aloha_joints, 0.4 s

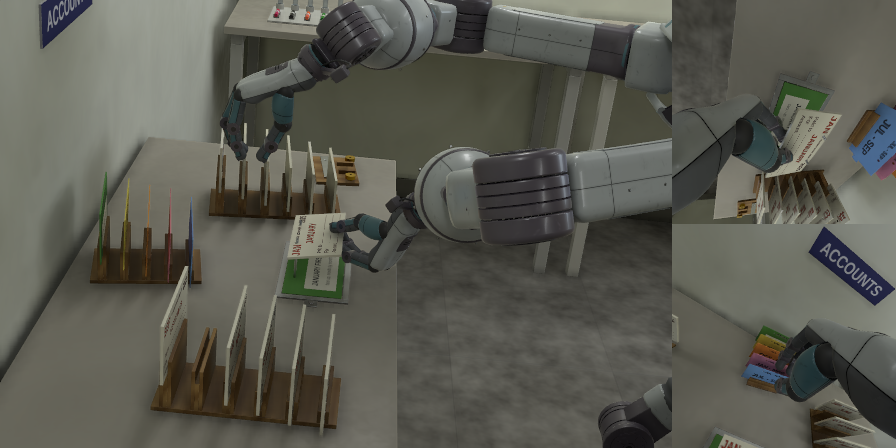R joints 118 28 -82 94 49 -79 68, 873 5 253, 13 1 -99, 99 0 13, 14, tips 21 41 153, 34 75 155, 9 76 154. L joints 121 35 -116 120 29 -47 -102, 715 -55 82, 78 -61 -14, 11 -9 99, 0, tips 23 -48 153, 33 -67 154, 5 -66 154. Torso joints 406. Base. Camera 709 1672 907, 1 -91 -42, -100 -5 8
[2.114, 0.603, -2.025, 2.099, 0.513, -0.813, -1.785, 0.00, 0.023, -0.048, 0.153, 0.033, -0.067, 0.154, 0.005, -0.066, 0.154, 2.068, 0.485, -1.437, 1.638, 0.851, -1.370, 1.187, 0.12, 0.021, 0.041, 0.153, 0.034, 0.075, 0.155, 0.009, 0.076, 0.154, 0.406, 0.000, 0.000, 0.000]

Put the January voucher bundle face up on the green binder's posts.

[2.164, 0.585, -2.062, 2.068, 0.669, -0.746, -1.825, 0.00, 0.023, -0.048, 0.153, 0.032, -0.068, 0.154, 0.005, -0.067, 0.154, 2.067, 0.484, -1.438, 1.637, 0.851, -1.370, 1.186, 0.12, 0.021, 0.040, 0.153, 0.034, 0.076, 0.155, 0.009, 0.076, 0.154, 0.407, 0.000, 0.000, 0.000]
